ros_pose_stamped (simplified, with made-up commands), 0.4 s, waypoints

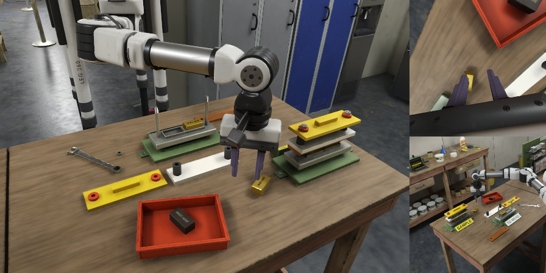R 870 61 934, 1 0 -100, -64 -77 -1, 37. Base. Camera 1266 -254 1343, -74 40 -55, 47 88 1
pose: {position: {x: 0.8703, y: 0.0613, z: 0.9335}, orientation: {x: -0.939, y: 0.343, z: -0.002, w: 0.002}}
gripper: {position: 0.0365}
base: {forward: 0.0000, left: 0.0000, turn_left: 0.000}

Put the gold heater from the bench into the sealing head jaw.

pose: {position: {x: 0.8669, y: 0.1114, z: 0.9138}, orientation: {x: -0.859, y: 0.513, z: -0.001, w: 0.004}}
